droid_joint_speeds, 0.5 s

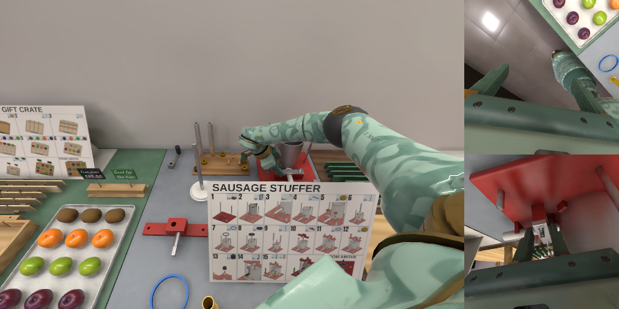R joints 78 41 -109 67 -145 110 -64, 453 -452 65, -30 -53 -79, 87 -49 -1, 29. L joints 135 96 -110 124 152 -139 84, 301 443 342, 1 0 -100, 0 -100 0, 110. Torso joints 403. Base. Camera 116 -41 625, 63 -36 -69, -49 -87 0

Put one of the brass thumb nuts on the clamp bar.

[0.28, 0.13, -0.10, 0.27, -0.01, 0.23, -0.08, 0.74, 0.00, 0.00, 0.00, 0.00, 0.00, 0.00, 0.00, 0.00, 0.000, 0.000, 0.000, 0.000]
